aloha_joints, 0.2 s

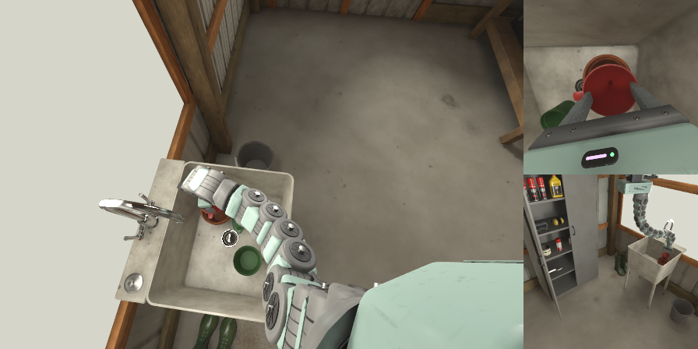R joints -10 5 25 18 47 -31 -33, 544 -171 796, 0 -1 -100, 50 -87 1, 82. Torso joints 431. Base. Camera 244 -50 1733, 16 -33 -93, -90 -43 0
[-0.176, 0.081, 0.433, 0.317, 0.826, -0.537, -0.577, 0.75, 0.431, 0.000, 0.000, 0.000]

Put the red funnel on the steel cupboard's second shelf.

[-0.080, 0.062, 0.454, 0.378, 0.883, -0.554, -0.519, 1.00, 0.431, 0.000, 0.000, 0.000]
